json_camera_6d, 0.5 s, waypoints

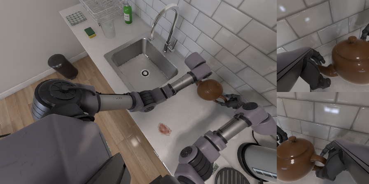R 521 50 613, -29 -3 96, 80 -56 22, 24, tips 15 19 124, 23 73 126, 5 43 74, -11 40 66, -27 38 60. L 403 -94 674, 16 55 82, -80 56 -22, 49, tips 15 -15 124, 23 -79 125, 5 -79 125, -14 -80 122, -35 -80 109. Base. Camera 1576, 0 -36 -93
{"right": {"position": [0.521, 0.050, 0.613], "rotation": [-0.528, -0.829, -0.185, 0.800, -0.558, 0.219], "gripper": 0.024, "thumb": [0.015, 0.019, 0.124], "index": [0.023, 0.073, 0.126], "middle": [0.005, 0.043, 0.074], "ring": [-0.011, 0.040, 0.066], "little": [-0.027, 0.038, 0.060]}, "left": {"position": [0.403, -0.094, 0.674], "rotation": [0.576, 0.626, -0.525, -0.803, 0.555, -0.218], "gripper": 0.049, "thumb": [0.015, -0.015, 0.124], "index": [0.023, -0.079, 0.125], "middle": [0.005, -0.079, 0.125], "ring": [-0.014, -0.080, 0.122], "little": [-0.035, -0.080, 0.109]}, "base": [0.000, 0.000, 0.000]}

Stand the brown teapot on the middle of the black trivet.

{"right": {"position": [0.521, 0.050, 0.613], "rotation": [-0.516, -0.836, -0.186, 0.810, -0.547, 0.214], "gripper": 0.016, "thumb": [0.015, 0.025, 0.124], "index": [0.023, 0.066, 0.126], "middle": [0.005, 0.044, 0.074], "ring": [-0.011, 0.040, 0.066], "little": [-0.027, 0.038, 0.060]}, "left": {"position": [0.403, -0.094, 0.674], "rotation": [0.564, 0.633, -0.530, -0.812, 0.543, -0.215], "gripper": 0.038, "thumb": [0.015, -0.021, 0.124], "index": [0.023, -0.072, 0.126], "middle": [0.005, -0.072, 0.125], "ring": [-0.014, -0.073, 0.122], "little": [-0.034, -0.075, 0.109]}, "base": [0.000, 0.000, 0.000]}
